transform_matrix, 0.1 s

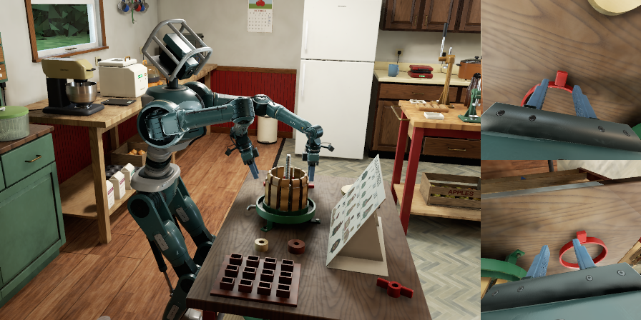R 371 85 81, 38 5 -92, -13 99 0, 46. L 612 171 59, 0 -1 -100, 13 -99 1, 47. Base. Camera 633 -1721 799, -17 93 -34, 98 19 2
right matrix: -0.916 -0.130 0.379 0.371 -0.121 0.992 0.047 0.085 -0.382 -0.003 -0.924 0.081; gripper: 0.046
left matrix: 0.991 0.134 0.000 0.612 0.134 -0.991 -0.006 0.171 -0.001 0.006 -1.000 0.059; gripper: 0.047
base: 0.000 0.000 0.000

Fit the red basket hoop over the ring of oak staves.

right matrix: -0.898 -0.138 0.419 0.387 -0.124 0.990 0.060 0.127 -0.423 0.002 -0.906 0.063
left matrix: 0.991 0.135 0.000 0.612 0.135 -0.991 -0.006 0.171 0.000 0.006 -1.000 0.059
